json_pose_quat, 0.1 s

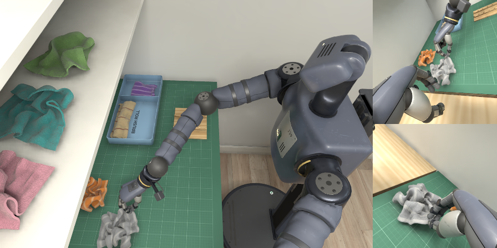R 654 172 849, 7 20 -98, 93 34 14, 0, tips 16 43 123, 23 53 125, 6 54 124, -10 42 59, -22 41 54. L 605 400 928, -5 -19 -98, -53 84 -14, 29, tips 15 -25 124, 23 -69 125, 7 -70 125, -10 -40 66, -22 -39 59. Base. Camera 427 546 1840, 3 -63 -78, -100 -5 0
{"right": {"position": [0.654, 0.172, 0.849], "rotation": [0.027, -0.563, -0.819, -0.102], "gripper": 0.000, "thumb": [0.016, 0.043, 0.123], "index": [0.023, 0.053, 0.125], "middle": [0.006, 0.054, 0.124], "ring": [-0.010, 0.042, 0.059], "little": [-0.022, 0.041, 0.054]}, "left": {"position": [0.605, 0.400, 0.928], "rotation": [0.049, 0.274, -0.957, 0.087], "gripper": 0.029, "thumb": [0.015, -0.025, 0.124], "index": [0.023, -0.069, 0.125], "middle": [0.007, -0.070, 0.125], "ring": [-0.010, -0.040, 0.066], "little": [-0.022, -0.039, 0.059]}, "base": [0.000, 0.000, 0.000]}

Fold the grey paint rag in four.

{"right": {"position": [0.653, 0.170, 0.853], "rotation": [0.028, -0.563, -0.820, -0.101], "thumb": [0.016, 0.044, 0.123], "index": [0.023, 0.051, 0.124], "middle": [0.006, 0.053, 0.124], "little": [-0.021, 0.041, 0.053]}, "left": {"gripper": 0.030, "ring": [-0.010, -0.040, 0.067], "little": [-0.021, -0.040, 0.059]}}
